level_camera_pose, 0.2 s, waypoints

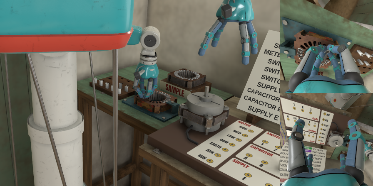R 231 212 781, 0 100 0, -28 0 96, 126, tips 0 -73 123, 72 0 123, 0 72 123, -72 0 123. L 45 481 1098, -3 100 4, -93 -1 -36, 9, tips 0 12 123, 6 0 122, 0 -11 123, -10 0 123. Base. Camera 534, 2 40 92, 100 -6 0
R558553445500600500472500596126t500500500i500500500m500500500r500500500 L511620524497600504407499464009t500500500i500500500m500500500r500500500 B500500500

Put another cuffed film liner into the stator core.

L511620524497600504407499464013t500503500i503500500m500497500r497500500
